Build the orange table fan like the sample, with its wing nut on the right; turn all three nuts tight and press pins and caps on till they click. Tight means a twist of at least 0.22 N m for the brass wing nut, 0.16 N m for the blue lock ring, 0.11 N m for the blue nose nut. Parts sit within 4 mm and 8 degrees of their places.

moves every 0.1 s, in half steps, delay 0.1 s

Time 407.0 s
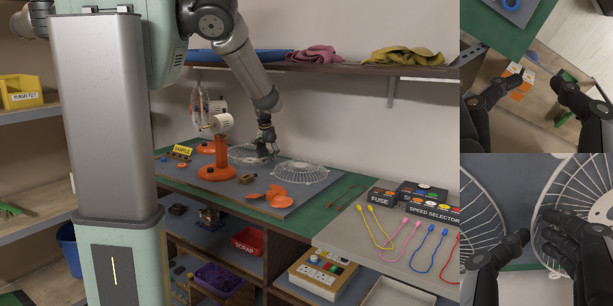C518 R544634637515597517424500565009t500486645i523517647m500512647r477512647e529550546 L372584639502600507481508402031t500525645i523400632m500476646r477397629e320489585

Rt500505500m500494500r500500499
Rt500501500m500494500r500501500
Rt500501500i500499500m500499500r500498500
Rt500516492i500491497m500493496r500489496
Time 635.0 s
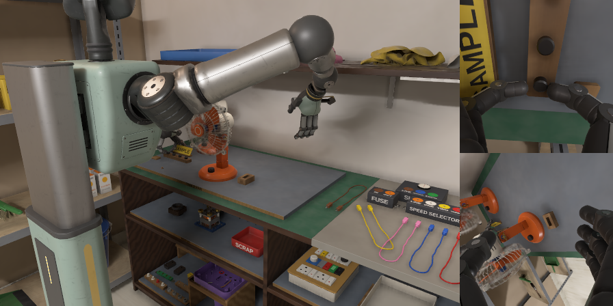C518 R560578564476576560528564429096t500442644i523556646m500556647r477556646e543505450 L420642678501600502435502424019t500521629i523401632m500484631r477401633e376546621

L495504494500500497500t500498500i500496497m500503499r500497497
Lt500495500m500506499r500496496
L496504493
Lt500500501m500505500
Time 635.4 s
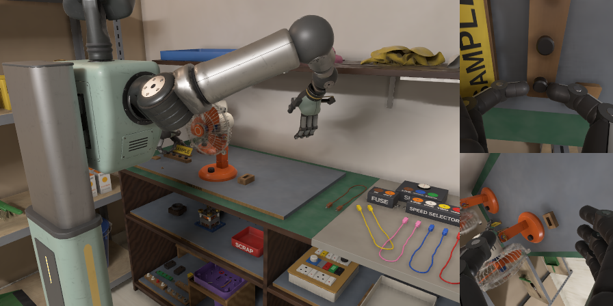C518 R560578564477576560528564429096t500442644i523556646m500556647r477556646e543505450 L420642678503600503435504424016t500519628i523400631m500486631r477400632e374546621

Lt500502500m500502500
Lt500495497i500501500m500509495r500501500
Lt500488494i500503503m500517489r500503502
Lt500484491i500506505m500521484r500506505
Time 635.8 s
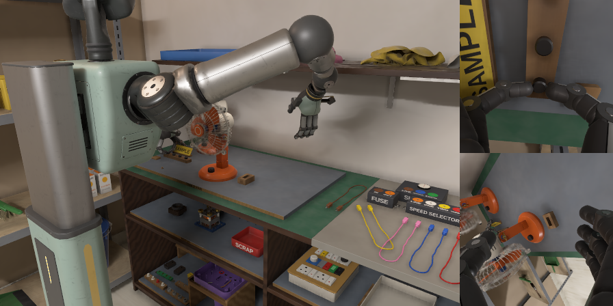C518 R560578564477576560528564429096t500442644i523556646m500556647r477556646e543505450 L419642677503600503435504424012t500519629i523399631m500489630r477399631e374546621

Li500508506m500520485r500508506
Lt500483491i500508506m500522485r500509507
Lt500483490r500509507
L496504493i500507505
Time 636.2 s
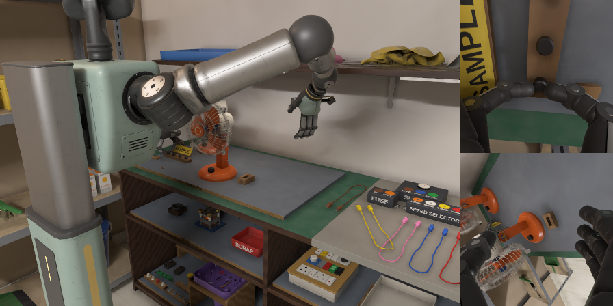C518 R560578564477576560528564429096t500442644i523556646m500556647r477556646e543505450 L420642678503600503435504424010t500518629i523405635m500490629r477402633e374546621

Lr500508506
Lt500487493i500504503m500516491r500505504
L496502496500500500500t500496498i500501501m500505498r500501501
L497500497t500501500i500499500m500501500r500499500
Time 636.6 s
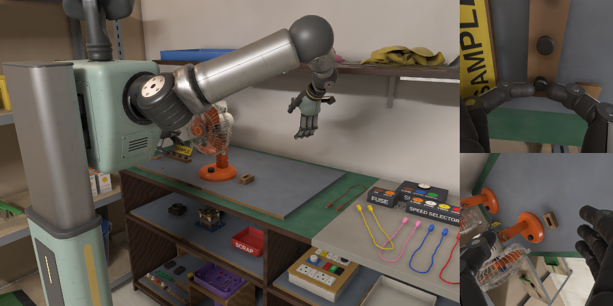C518 R560578564477576560528564429096t500442644i523556646m500556647r477556646e543505450 L420642678503600503435504424010t500518629i523405636m500490630r477403634e374546621

L497500497500500500500m500499500
Lt500502500i500499499
Lm500498500
Lt500504500m500496500
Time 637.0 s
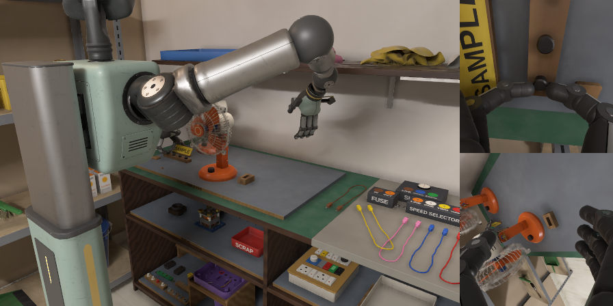C518 R560578564477576560528564429096t500442644i523556646m500556647r477556646e543505450 L420642678503600503435505424012t500519629i523403634m500490630r477403634e373546621

Lt500507500i500498498m500491500r500498499
Lt500510499i500496497m500488500r500495495
Lt500510501i500497497m500486501r500496496
Lt500510502i500497497m500486501r500495496
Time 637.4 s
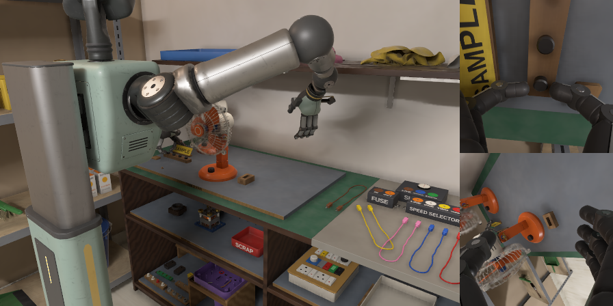C518 R560578564477576560528564429096t500442644i523556646m500556647r477556646e543505450 L419642678503600503435505424028t500526629i523401633m500481630r477401632e373546621

Lt500510504i500497497m500487503
Lt500506503i500496496
Lt500503501
Li500495495
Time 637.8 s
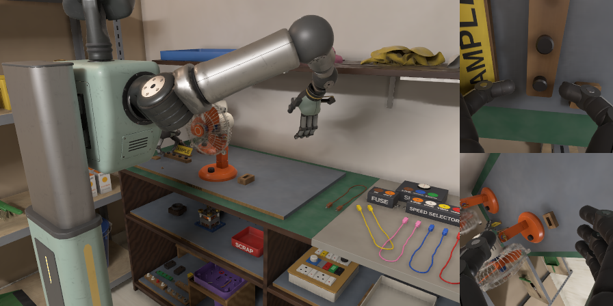C518 R560578564477576560528564429096t500442644i523556646m500556647r477556646e543505450 L419642678503600503435504424051t500536632i523400632m500467633r477397629e373546621

hold
Li500495495
L500498494i500495494
Li500494494
Li500494494
Li500496495
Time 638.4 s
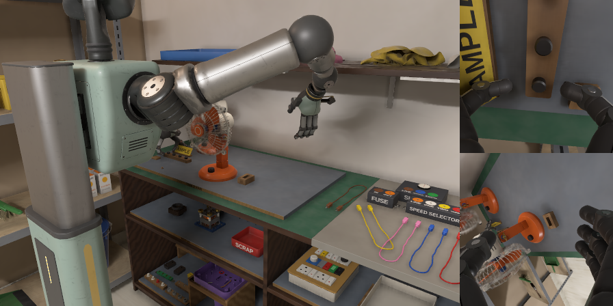C518 R560578564477576560528564429096t500442644i523556646m500556647r477556646e543505450 L420642677503600503435504424052t500536632i523398630m500466633r477397629e373546621

Li500498498
Li500499499
L500494497
L499490499
L497482497
L497476497
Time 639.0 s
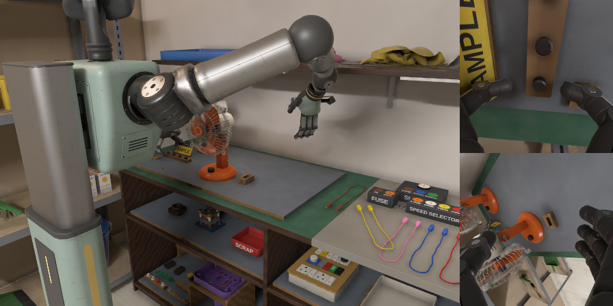C518 R560578564477576560528564429096t500442644i523556646m500556647r477556646e543505450 L420641677503600503435504424052t500536632i523398630m500466633r477397629e373546621

L500466497e504480502
L500458497500502500500e504466499
L499458499501512501500e507460502
L500464497501524501500t500499498i500499499m500502498e508464500
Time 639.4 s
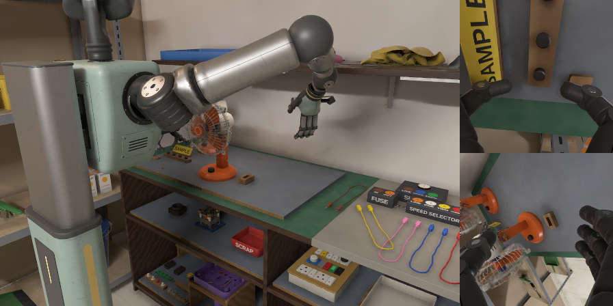C518 R560578564477576560528564429096t500442644i523556646m500556647r477556646e543505450 L420635677503600503435504424052t500536632i523398630m500466633r477397629e372541621

L500476497500546503500t500495497m500505498
L497488497500564503500t500492497m500508498
L497496497500576503500t500489498i500499499m500510499
L497498497500580503500t500498499i500499499m500505498r500501501
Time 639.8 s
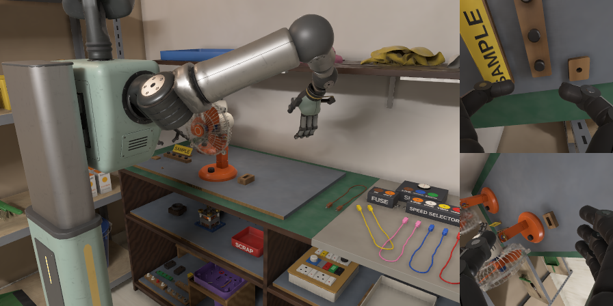C518 R560578564477576560528564429096t500442644i523556646m500556647r477556646e544505450 L420630677503600502411503455042t500531629i523399630m500471631r477397629e372535621

L499498496501580504500t500496500m500501500r500501500
L499498496501580504500t500497500m500502500
L500498497500582503500t500496499i500499499m500507498e518484499
L500498497500580503500t500491496i500501501m500516493r500501501
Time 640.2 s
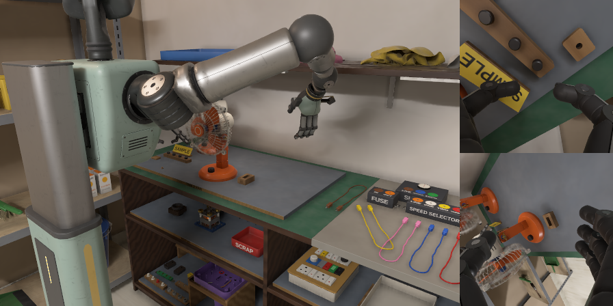C518 R560578564477576560528564429096t500442644i523556646m500556647r477556646e544505450 L420630677501600502400501506034t500527629i523399631m500475630r477400631e374533621

L500496497500580503500t500501500i500498498m500501500r500496496
L499498496500580503500t500501501m500499502
L497500497499582501500t500502502m500493504r500496496e511500501
L497500497499582501500i500497497r500496496e507508502
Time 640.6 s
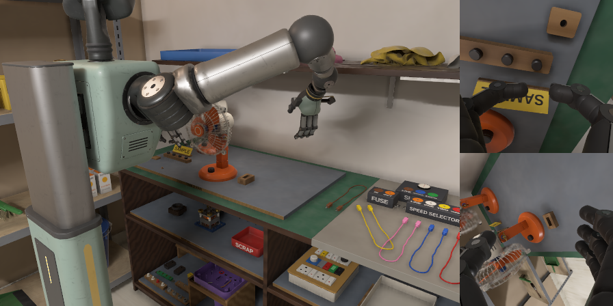C518 R560578564477576560528564429096t500442644i523556646m500556647r477556646e543505450 L420630676500600500426500568025t500524628i523400632m500481630r477401633e376529621

L497498497499580501500i500496497r500496496
L499498496499578501500r500496496e511504501
L500498497500566500500
L497500497500546500500i500499499
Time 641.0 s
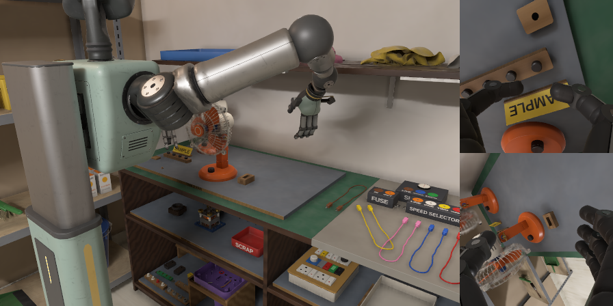C518 R560578564477576560528564429096t500442644i523556646m500556647r477556646e543505450 L420630676500600499476501597028t500524629i523398629m500479630r477402633e377530621

L499498499500524500500
Lr500496496
hold
hold
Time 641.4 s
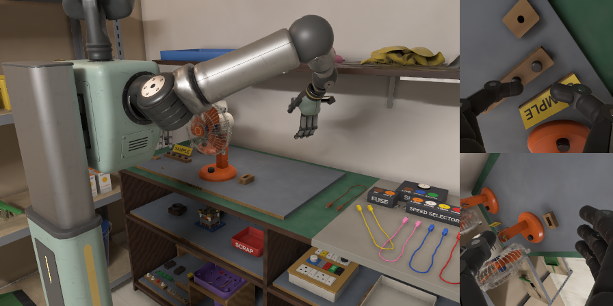C518 R560578564477576560528564429096t500442644i523556646m500556647r477556646e543505450 L420630676500600499492501600028t500524629i523397629m500479630r477402633e377529621

L499510496
L499524496r500496496
L497538497501500501500e511536503
L499546499e514546503
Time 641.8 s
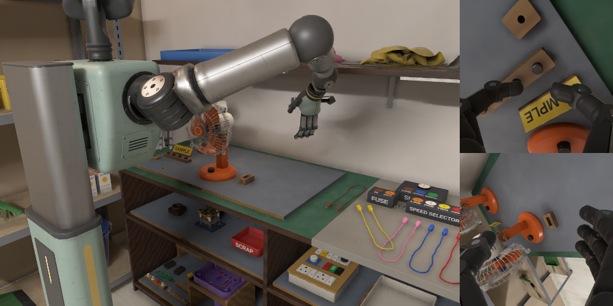C518 R560578564477576560528564429096t500442644i523556646m500556647r477556646e544505450 L420633676500600499492501600028t500524629i523397629m500479630r477403634e378533621

L497544497
L499530499
L500516497r500496497
L499508496
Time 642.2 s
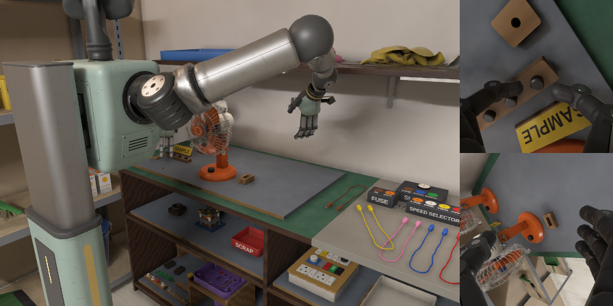C518 R560578564477576560528564429096t500442644i523556646m500556647r477556646e544505450 L419641676499600500492500600028t500524629i523397629m500479630r477403634e379538621

hold
L499500499r500496496
Lt500498500m500502500
Lt500495500m500505500
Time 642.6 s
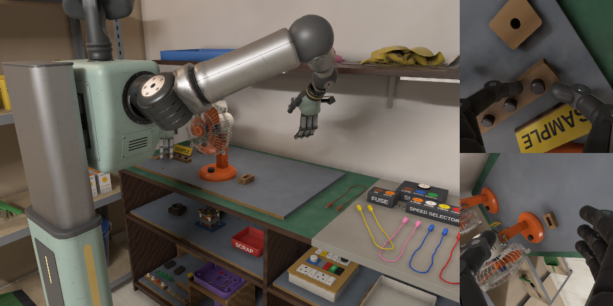C518 R560578564477576560528564429096t500442644i523556646m500556647r477556646e544505450 L419643676499600500492500600028t500524629i523397629m500479630r477400632e379539621

Lt500495500
Lm500505500
Lt500497500m500505500
Lt500497500m500505500
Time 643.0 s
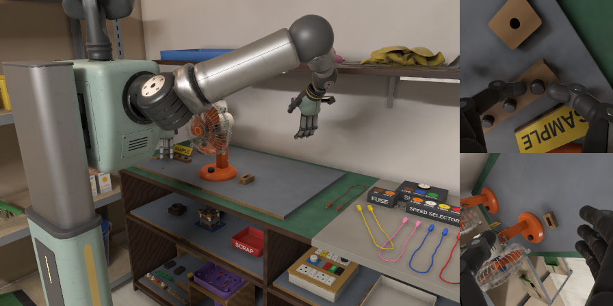C518 R560578564477576560528564429096t500442644i523556646m500556647r477556646e544505450 L419643676499600500492500600018t500520629i523397629m500484630r477402633e379539621

Lt500497500m500505500
Lt500496500m500505500
Lt500498499i500501501m500504498
Lt500493495i500505504m500513492r500499499
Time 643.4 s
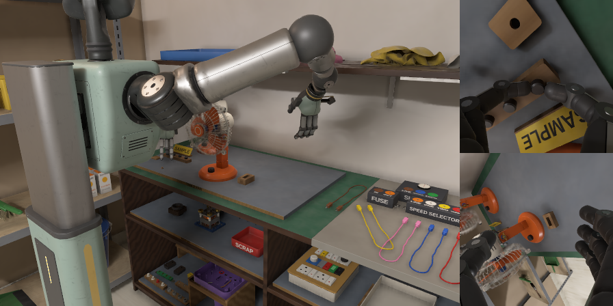C518 R560578564477576560528564429096t500442644i523556646m500556647r477556646e544505450 L419643676499600500492500600013t500518629i523397629m500487631r477402633e379539621

Lt500488491i500506505m500520485r500502501
Lt500486490i500506505m500522484r500505504
Lt500485491i500506505m500523484r500505504
Lt500486492i500506505r500504502
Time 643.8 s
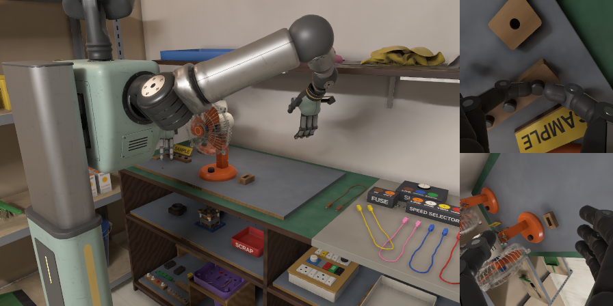C518 R560578564477576560528564429096t500442644i523556646m500556647r477556646e544505450 L419643676499600500492500600010t500516628i523402633m500488630r477406636e379539621

Li500507505r500502502
Li500507505r500502501
Lr500505503
R497498494499500499500 Li500505503
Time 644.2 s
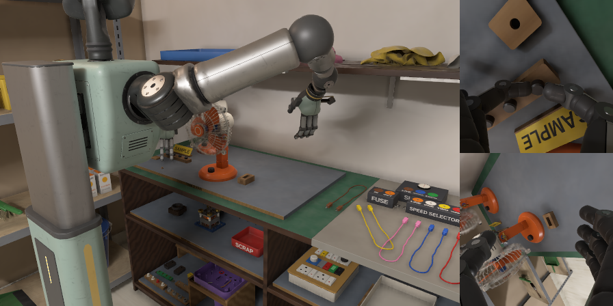C518 R560578564477576560528564429096t500442644i523556646m500556647r477556646e544505450 L419643676499600500492500600010t500516628i523410639m500488630r477410639e379539621

R495498474495496494500 L499494499
R492496447489492485500 L497488497r500504502
R491496416483486478500 L497480497i500503501
R486496393477480472500 L499474496
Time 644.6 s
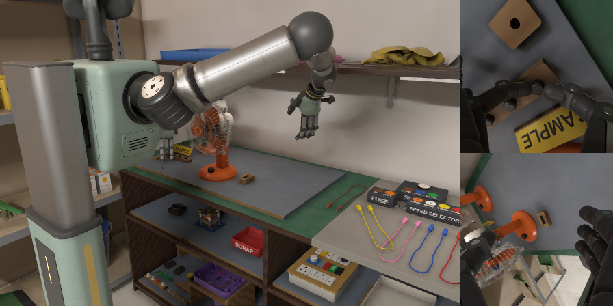C518 R559578557480581555536558427096t500442644i523556646m500556647r477556646e541500445 L419641676499600500492500600010t500516628i523414642m500488630r477416642e378538621

R485496383473478470500 L500470497i500503502r500503501
R487498382470478473500e469462463 L500466497i500505502r500503501
R488500383469478475500e472468469 L499456493500504500500
R488500383469476475500 L501448483500510500500i500502501r500503501
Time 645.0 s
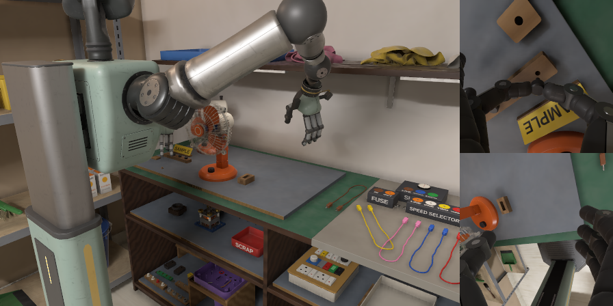C518 R556578532491593535557534425096t500442644i523556646m500556647r477556646e534493435 L420635676500600500492500600010t500516628i523419644m500488630r477420644e377534621

R487498379467476476500 L512442457503528497500i500502501
R485498383467476479500 L520444424503546497500
R489498405472480485500 L524444410506556497500
R493500430479486489500 L525444406506558497500
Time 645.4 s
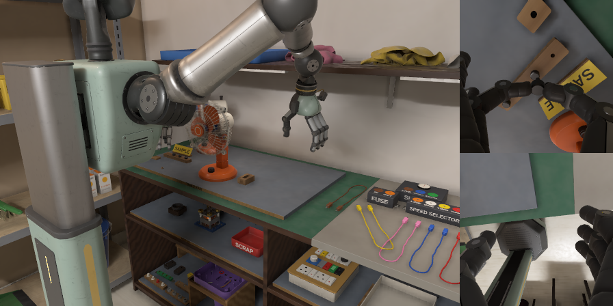C518 R554578507503599513573507432096t500442644i523556646m500556647r477556646e527487428 L423623665501600502517498599010t500516628i523422645m500488630r477422645e366525620

R497500462487492495500 L528446406504560499500e468460489
R499500487 L528448409504558499500
R499500499499500499500 L522458426503546500500
L512470448503530500500
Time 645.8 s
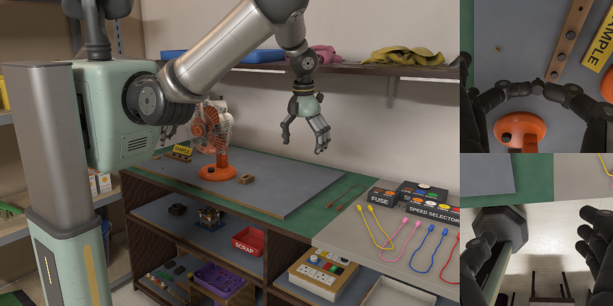C518 R554578500506600506576499435096t500442644i523556646m500556647r477556646e525485427 L429612645505600506556493582010t500516628i523422645m500488630r477422645e359518618

L505484473500516500500
L500494492500506500500
R500498500
hold
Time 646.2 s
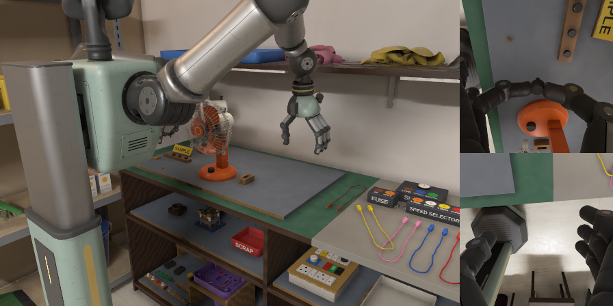C518 R554578500506600506576499435096t500442644i523556646m500556647r477556646e525485427 L430609641505600506565492576010t500516628i523422645m500488630r477422645e359517618

L499500499
hold
R497498497
hold
R497498497
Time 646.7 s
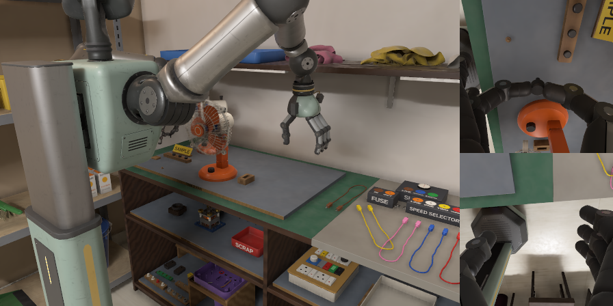C518 R554578500506600506576499435096t500442644i523556646m500556647r477556646e525485427 L430609641505600506565492576010t500516628i523422645m500488630r477422645e359517618

Lt500486492m500524482
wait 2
B500500505
B500499518
B500499535
